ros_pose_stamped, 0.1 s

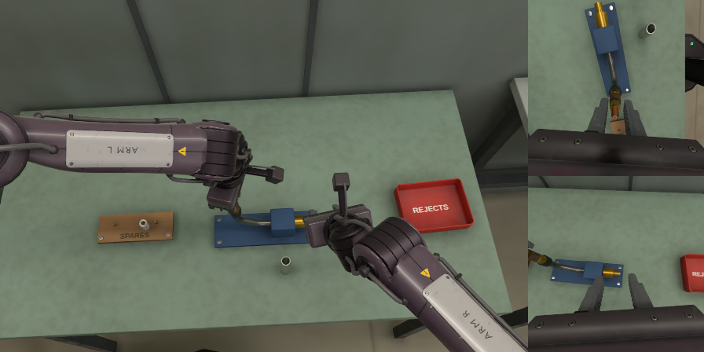R 501 -225 215, 52 22 -82, 40 -92 1, 37. L 501 -41 200, -1 0 -100, -100 6 1, 23. Base. Camera 172 -189 1052, 42 10 -90, 20 -98 -2
right_pose: {position: {x: 0.5013, y: -0.2254, z: 0.2155}, orientation: {x: -0.934, y: -0.197, z: -0.292, w: 0.058}}
right_gripper: {position: 0.0367}
left_pose: {position: {x: 0.5008, y: -0.0406, z: 0.1999}, orientation: {x: 0.686, y: -0.727, z: -0.002, w: 0.002}}
left_gripper: {position: 0.0229}
base: {forward: 0.0000, left: 0.0000, turn_left: 0.000}

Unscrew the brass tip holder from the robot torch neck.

right_pose: {position: {x: 0.5012, y: -0.2254, z: 0.2152}, orientation: {x: -0.934, y: -0.196, z: -0.291, w: 0.058}}
left_pose: {position: {x: 0.5014, y: -0.0405, z: 0.2002}, orientation: {x: 0.490, y: -0.872, z: -0.003, w: 0.001}}
left_gripper: {position: 0.0000}
base: {forward: 0.0000, left: -0.0002, turn_left: 0.000}
